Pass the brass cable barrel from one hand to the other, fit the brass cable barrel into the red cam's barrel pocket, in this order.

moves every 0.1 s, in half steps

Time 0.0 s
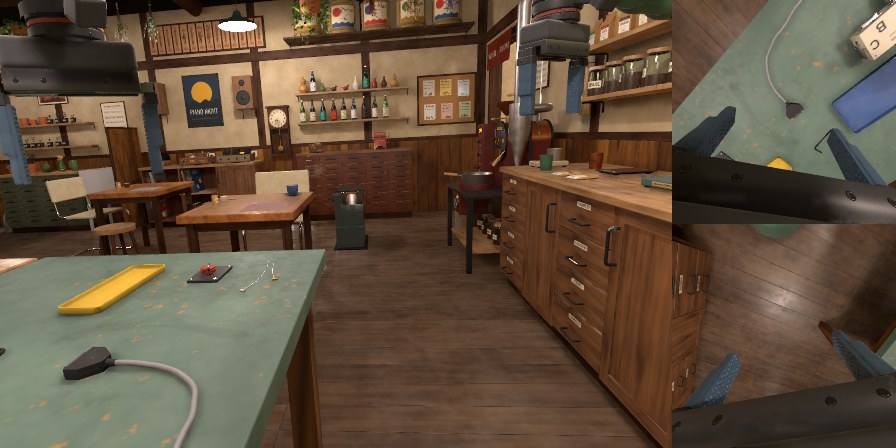C513 R585496416500600500413500451110e707456444 L434507354500600500413500451110e451470230

R503498498 L503496498
R503498498500516500500
R504498500500542500500
R503496501500566500500
R502496499500588500500e492484498
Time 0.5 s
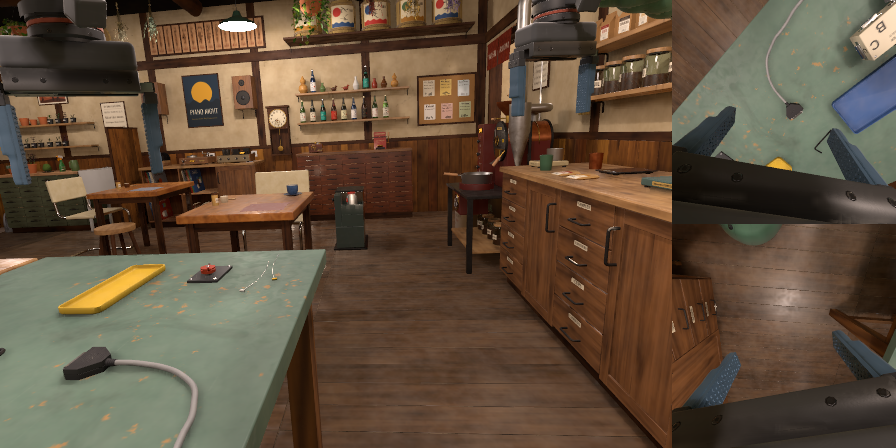C513 R585496416501600500401501486110e707455444 L434507354500600500413500451110e451470230

R503496498501596502500
R503498498501602502500e495480496
R504498500500602500500
R503496501500600500500
R502498499500600500500e491480496
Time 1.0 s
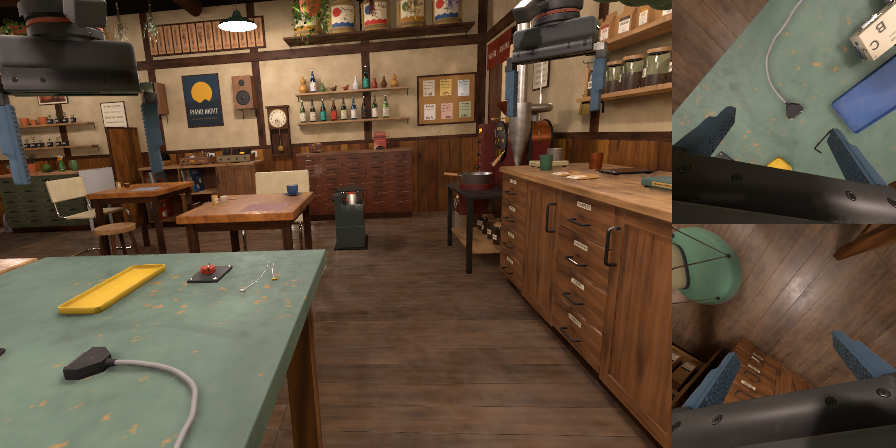C513 R585496416500600500432500574110e708449443 L434507354500600500413500451110e451470230

R503498498500600500500
R503496498500602500500
R504496500500602500500e493478495
R504496500502600499500
R503498498503600501500
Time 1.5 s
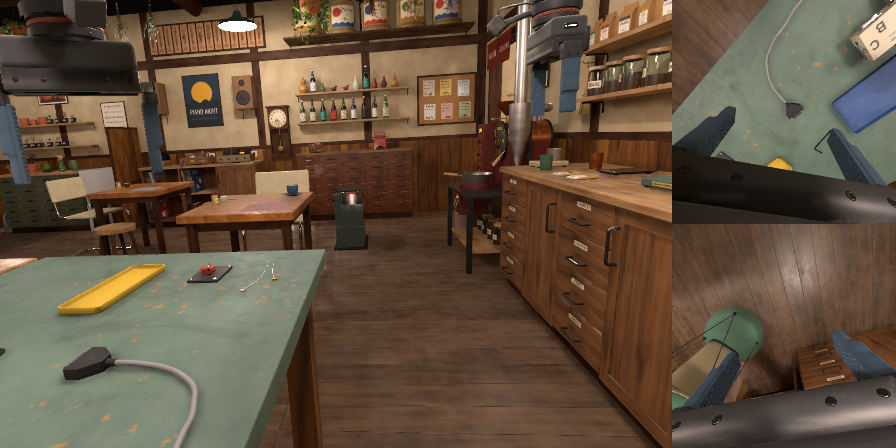C513 R585496416501600500523500597110e709442441 L434507354500600500413500451110e451470230

R503498498501600502500e492478493
R502496499500600500500
R502496499500600500500
R503498498500602500500e491476491
R497500499500576500500
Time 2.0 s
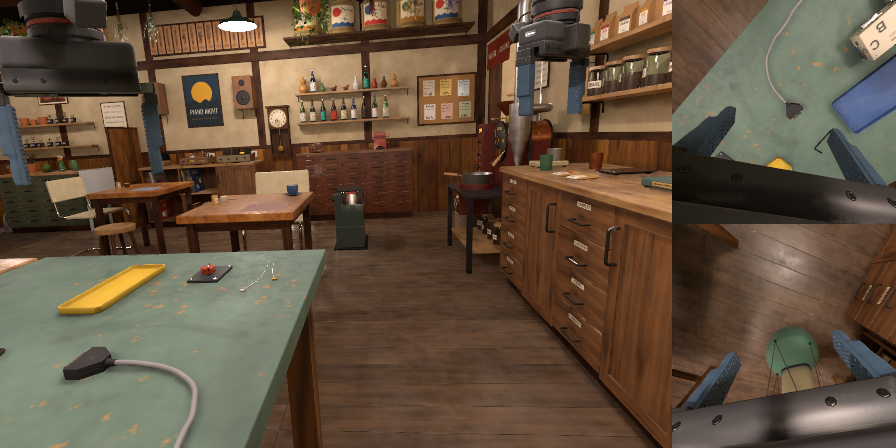C513 R585496416501600499592500539110e709434438 L434507354500600500413500451110e451470230

R485502502500540500500
R466508505500520500500
R445516508498522501500
R425522510498528501500
R413526512498532501500
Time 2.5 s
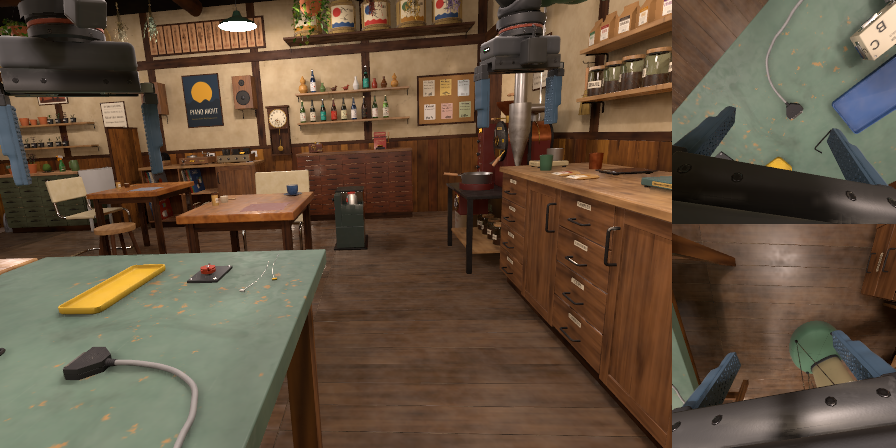C513 R570501418501600498599500513110e697433439 L434507354500600500413500451110e451470230

R404528513498536501500e392506503
R405530514498536501500e392508499
R407532513498536501500
R404536513498538501460
R407538513499536503460
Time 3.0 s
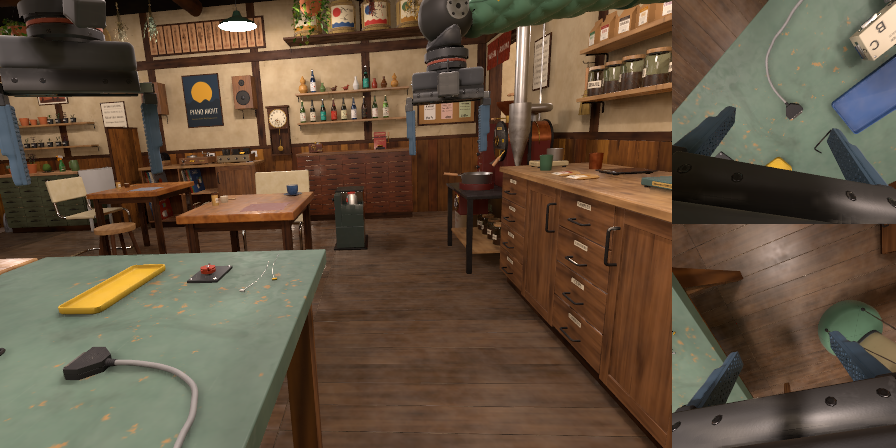C513 R542511422500600496598499478093e670435438 L434507354500600500413500451110e451470230

R407540513499534503460
R408544512499536503460
R407548513499536503460 L504496500
R408550512499534503460
R411550513499534503474
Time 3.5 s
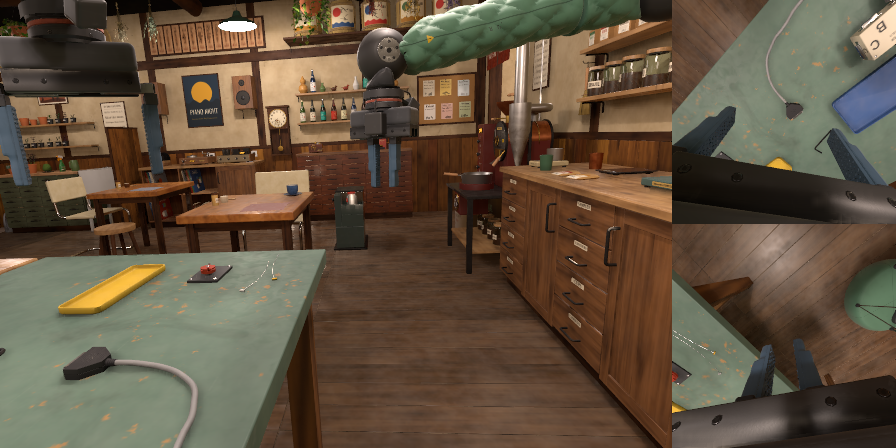C513 R516524426498600494585499447016e645443434 L434507354500600500413500451110e451470230

R411552513499534503500
R411552513499534503500
R411556513499534503500
R411556513500534504500
R415556511500532504500
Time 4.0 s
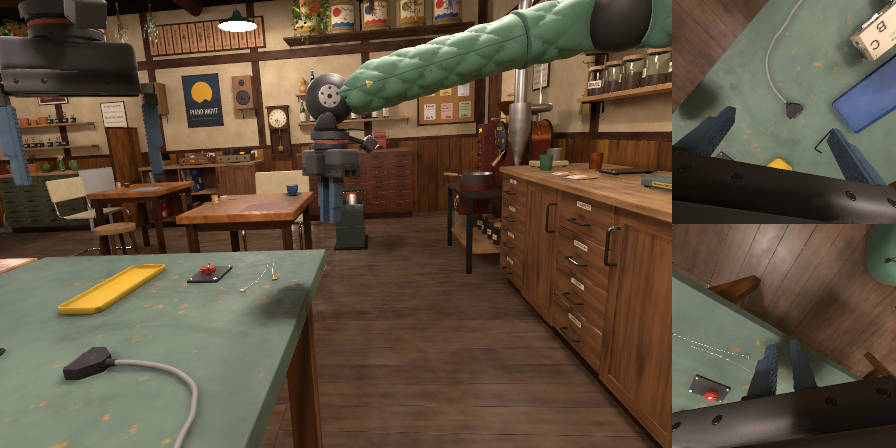C513 R490540430494600494564499423016e621456426 L434507354500600500413500451110e451470230

R416558513499532503500
R416558513499534503500
R416560513502534503500
R424554513502530503500
R432546510502526503500
